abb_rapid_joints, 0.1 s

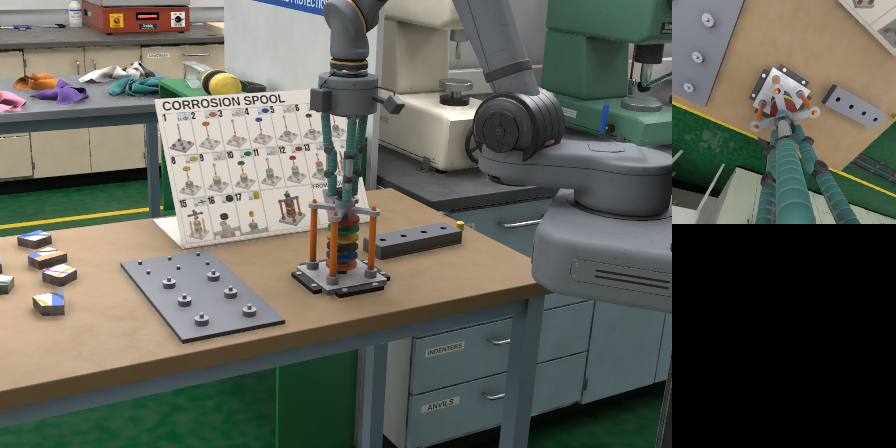R joints -11 30 19 113 -14 57 -68, 518 -64 967, 0 2 -100, 56 -83 -2, 27. Torso joints 753. Camera -2 1298 1401, 34 -88 -32, -93 -37 3
MoveAbsJ [-11.4,29.6,18.6,113.4,-14.0,56.7,-67.9], vmax, fine, tool0;
g_MoveTo 27.2;
Set_torso [753.5];

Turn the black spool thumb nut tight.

MoveAbsJ [-14.8,34.5,19.2,112.4,-14.5,56.7,-43.1], vmax, fine, tool0;
g_MoveTo 21.2;
